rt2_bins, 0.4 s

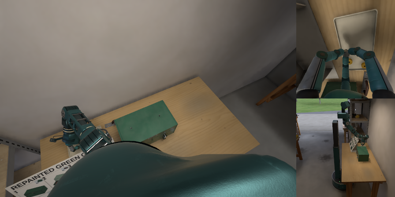R 446 235 65, -9 5 -99, 76 -64 -10, 13, tips 0 -13 151, 14 8 152, -12 7 152. Base. Head -26 57. Camera 91 -29 876, 49 -23 -84, -43 -90 0

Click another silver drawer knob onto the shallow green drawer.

0 129 94 158 151 181 65 216 128 128 128 128 128 128 128 128 128 128 128 128 128 128
